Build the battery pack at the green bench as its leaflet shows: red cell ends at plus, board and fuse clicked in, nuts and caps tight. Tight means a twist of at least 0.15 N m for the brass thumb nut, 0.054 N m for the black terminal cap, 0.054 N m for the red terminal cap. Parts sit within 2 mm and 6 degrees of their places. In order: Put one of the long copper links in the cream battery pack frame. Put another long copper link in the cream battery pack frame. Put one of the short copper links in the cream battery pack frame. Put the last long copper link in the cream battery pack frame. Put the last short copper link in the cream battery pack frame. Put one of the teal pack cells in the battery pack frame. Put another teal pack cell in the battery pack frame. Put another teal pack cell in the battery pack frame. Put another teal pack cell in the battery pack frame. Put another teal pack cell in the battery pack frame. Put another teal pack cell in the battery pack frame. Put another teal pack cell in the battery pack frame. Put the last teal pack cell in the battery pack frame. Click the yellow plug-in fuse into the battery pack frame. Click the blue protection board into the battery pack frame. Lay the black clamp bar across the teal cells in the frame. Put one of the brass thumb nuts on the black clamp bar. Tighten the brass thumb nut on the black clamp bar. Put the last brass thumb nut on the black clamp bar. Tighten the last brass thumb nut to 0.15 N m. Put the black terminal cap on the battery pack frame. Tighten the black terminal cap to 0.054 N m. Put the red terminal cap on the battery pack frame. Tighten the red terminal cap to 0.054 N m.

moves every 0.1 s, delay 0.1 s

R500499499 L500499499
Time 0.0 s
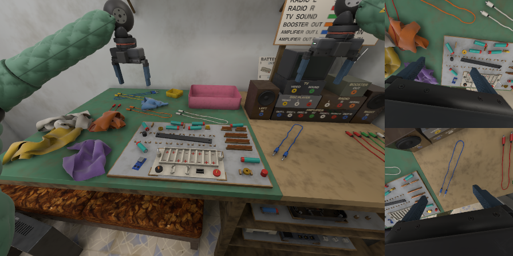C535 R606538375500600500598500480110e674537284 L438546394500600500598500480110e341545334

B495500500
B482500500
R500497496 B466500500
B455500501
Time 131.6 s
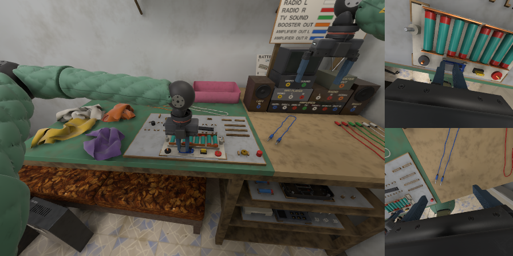C535 R606538375500600500598500480110e674537284 L488595350500600500600500493019e363530351

L499499499500500500508
hold
hold
hold
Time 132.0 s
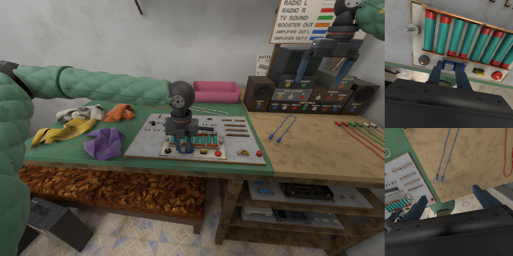C535 R606538375500600500598500480110e674537284 L488595350500600500600500493027e363530351

hold
L499498499
L499494499
L499488499500500500503
L499478501500502500500
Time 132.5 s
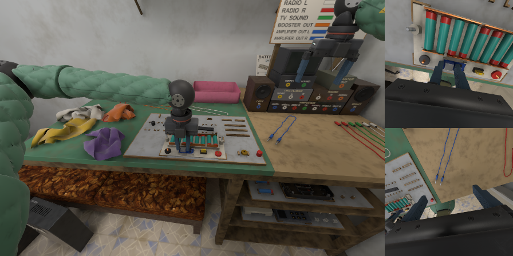C535 R606538375500600500598500480110e674537284 L488594350500600500600500493027e362530351

L499470506501507500500
L497475520503523500500e497494497
L494486534505539500500e494503497
L493496542506546501500e494510499
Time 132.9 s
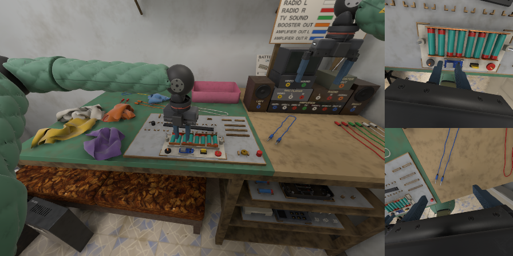C534 R606538375500600500598500480110e674537284 L487584358500600504593501462030e361526349

L493498544507549502500
L493499542508548503500
L493499542508548504500e499509501
L494499541508546505500e499506501
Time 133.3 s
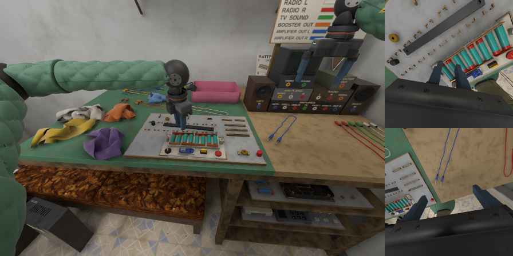C535 R606538375500600500598500480110e674537284 L484583374502599512553509416030e359530348

L494498542508546506500e501506502
L494507536508541507500e501509503
L495517528506531506500
L497522516504519503500
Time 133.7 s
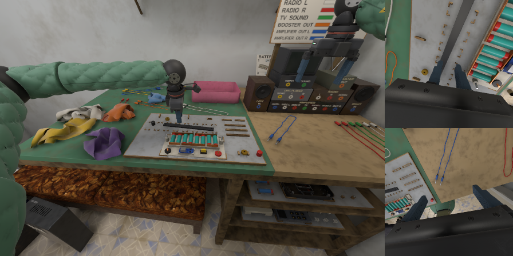C535 R606538375500600500598500480110e674537284 L482587392503598521489521403030e358533348

L499520506
L500512500
L500504498
hold
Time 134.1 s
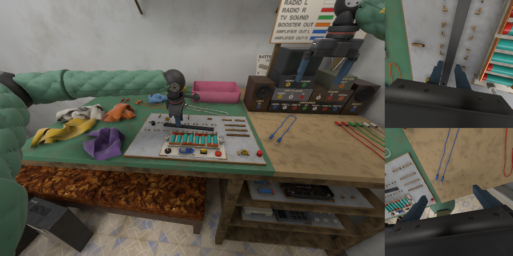C535 R606538375500600500598500480110e674537284 L482593394504597522482522404030e357536348

hold
L500500499
hold
hold
hold
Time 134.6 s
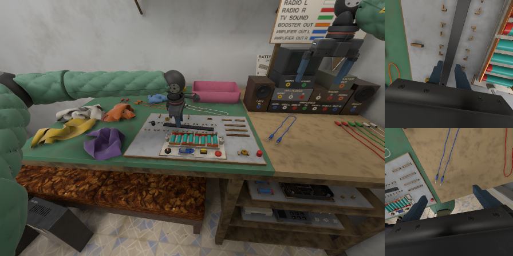C535 R606538375500600500598500480110e674537284 L482593394504597522483522404030e357537348

L500500500491500502500
L501502502482500504500
L501507503483500503500
L501510501490500501500
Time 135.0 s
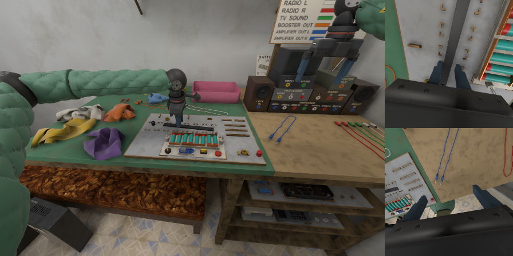C534 R606538375500600500598500480110e674537284 L482594394501600510482510402030e361537351

L499507499496500501500
L499501499499500500470e504500503
hold
hold
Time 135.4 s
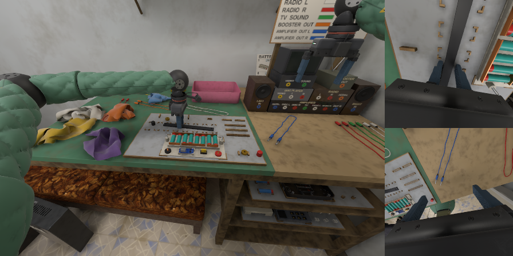C535 R606538375500600500598500480110e674537283 L482597395500600500482500402030e363538352

hold
hold
hold
hold
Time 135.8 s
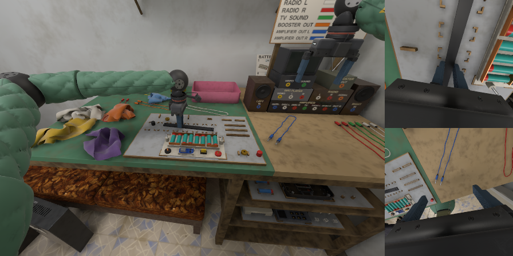C535 R606538375500600500598500480110e674537284 L482597395500600500482500402021e363538352

hold
L499491499
L499482498
L500469498
L501461494
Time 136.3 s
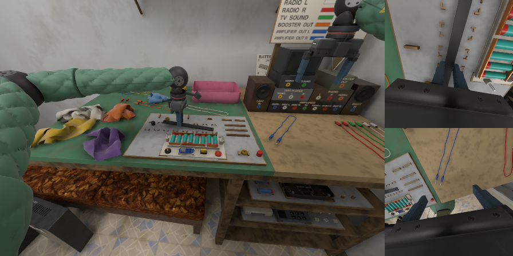C535 R606538375500600500598500480110e674537283 L482593394500600500482500402021e362537352

L505464477500498500500e505485500
L509473459500496500500e504485499
L511483447500494500500e504490500
L511494445499494500500e505495502
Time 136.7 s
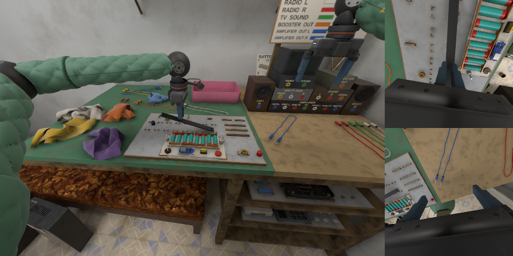C535 R606538375500600500598500480110e674537284 L485579380500600501487501401000e362529350

L510504454499496500500e506499504
L507510466499497500500e507503505
L504513480e505507505
L501513492e503508504
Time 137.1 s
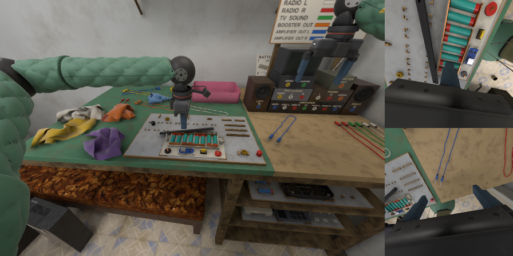C535 R606538375500600500598500480110e674537284 L488582366500600501492501400000e363528351

L499508498
L499503499
hold
hold
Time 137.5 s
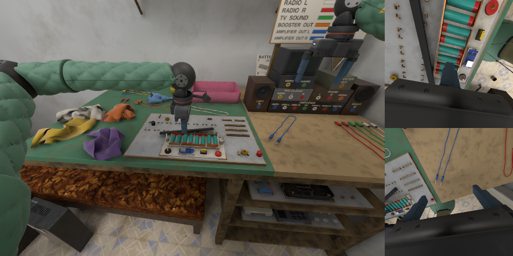C535 R606538375500600500598500480110e674537284 L489585365500600500492500400000e363530351

hold
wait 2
L500498508496496500530
L502497519490492500500
L504496531484487500500
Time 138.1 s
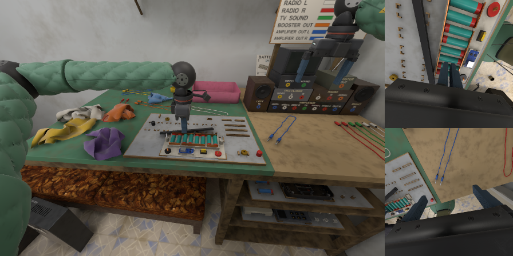C534 R606538375500600500598500480110e674537284 L489585367500600496496496400016e364530352

L505496538480484500500
L503503535481485501500e518510513
L502510525486489501500e518510512
L501513513493494501500
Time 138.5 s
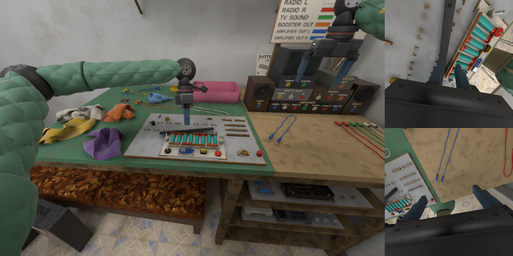C535 R606538375500600500598500480110e674537283 L491586383503595468518468407030e370534356

L500512503
L499507499
hold
L500500499
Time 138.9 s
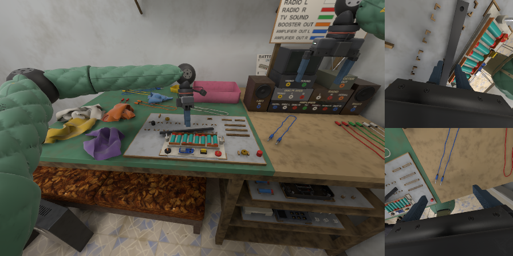C535 R606538375500600500598500480110e674537283 L491590384503594467520467408030e371536357

hold
hold
hold
L499505497500499500500
L500512495
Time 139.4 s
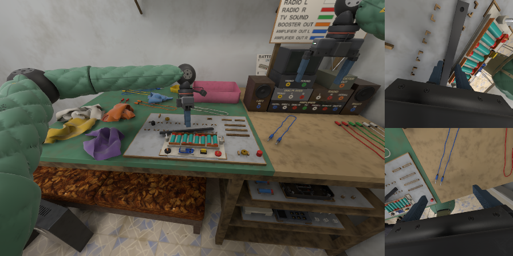C535 R606538375500600500598500480110e674537283 L491590384503594467519467408030e371536357

L500513494
L500509496
L499504498
L499501498
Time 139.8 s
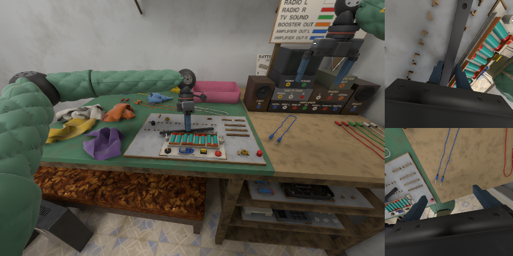C535 R606538375500600500598500480110e674537283 L491595382503594466520467408030e371539357

hold
hold
L499499499500500500470
hold
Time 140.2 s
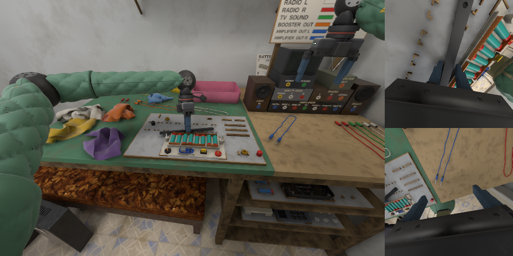C535 R606538375500600500598500480110e674537284 L491596382503594467520467408030e370539357

hold
hold
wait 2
L500491500
L500481499501500500500
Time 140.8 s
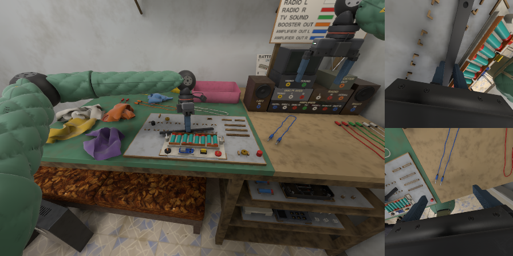C535 R606538375500600500598500480110e674537283 L491596382503594466520466408021e370539357

L500468496502501500500e504486500
L502460491505503500500e504480499
L509467475513511499500e504480499
L515483460521518498500e507483500
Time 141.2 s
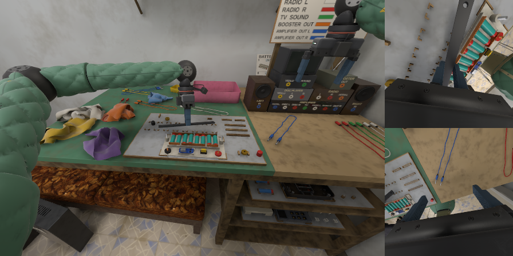C535 R606538375500600500598500480110e674537283 L492583379502596472517472405021e371531356

L516497460521518499500e508488502
L512506469516514500500
L506512482509508500500
L501513493
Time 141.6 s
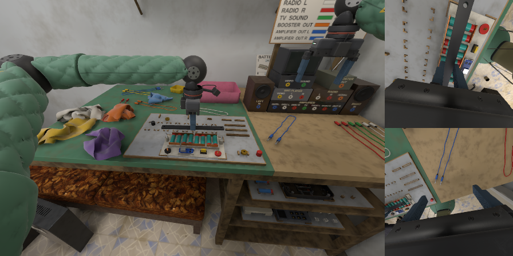C534 R606538375500600500598500480110e674537284 L498583365499600499493499400021e373527357

L499509499
hold
L499499499
hold
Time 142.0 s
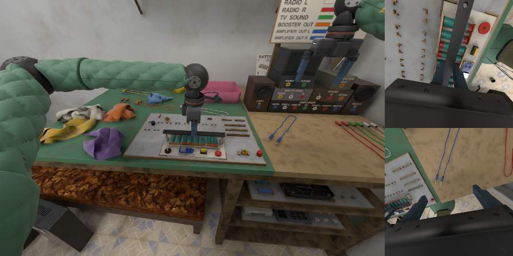C535 R606538375500600500598500480110e674537284 L499586364500600500493500400021e373528357

hold
hold
hold
L499500499501500499500
L500501499
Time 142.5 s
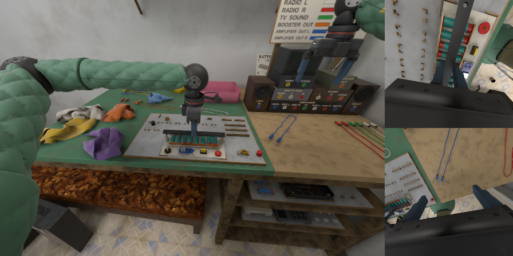C535 R606538375500600500598500480110e674537284 L499586364500600500493500400021e373528357

L500502499
L499504500
L499506499
L499508499
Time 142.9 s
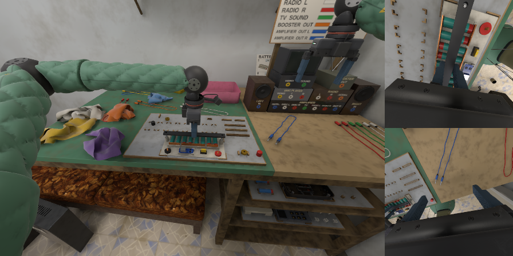C535 R606538375500600500598500480110e674537284 L499588364500600501493501400021e373529357

L499510499
L499510499
L499505499
hold
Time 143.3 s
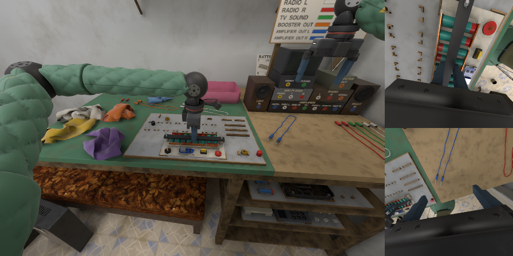C535 R606538375500600500598500480110e674537284 L499592364500600501493501400021e373531358

hold
L499499499501500500515
L499499500501500500509
hold
hold
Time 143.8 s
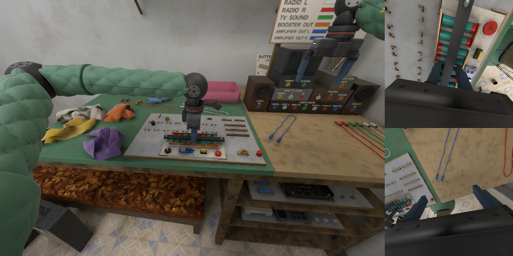C535 R606538375500600500598500480110e674537284 L499593364500600502493502400030e373532358

L499498499
L499495499e502498501
L499490499e501495500
L497480501500498500500
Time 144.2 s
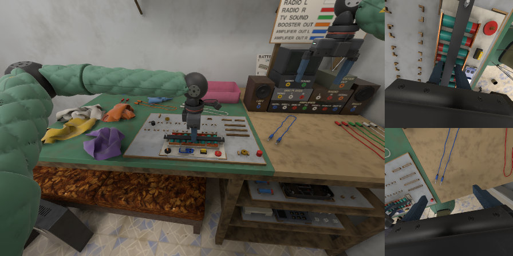C535 R606538375500600500598500480110e674537284 L499592364500600502493502400030e373531357

L494475506499493500504
L482480522500478499500
L470491537500464499500e479500487
L463497545499456500500e479502487
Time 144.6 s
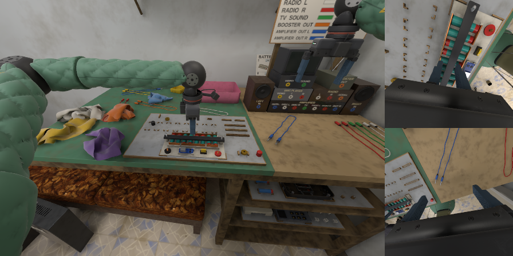C535 R606538375500600500598500480110e674537284 L494584371501600501515501401034e366527353

L462498547499453500500e480504488
L461498548500452500500e482505489
L462499547500452500500e486504491
L462499548500452500503e488503492
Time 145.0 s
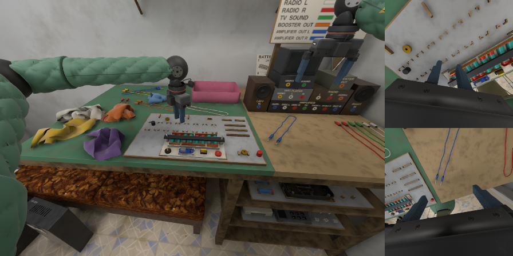C535 R606538375500600500598500480110e674537284 L478584391501600500574500433034e358528347

L463501546500455500500e492505495
L470508537501464501500e497506499
L480517524501475501494
L491519511501487500500
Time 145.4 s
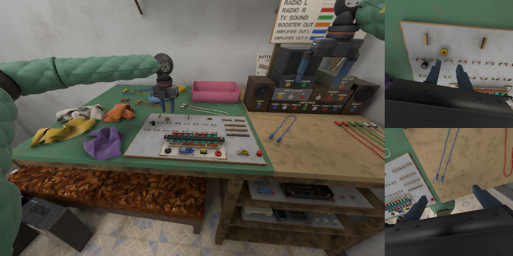C535 R606538375500600500598500480110e674537284 L465585407500600500598500481037e355529345

L497516503
L500509499
hold
L500500499
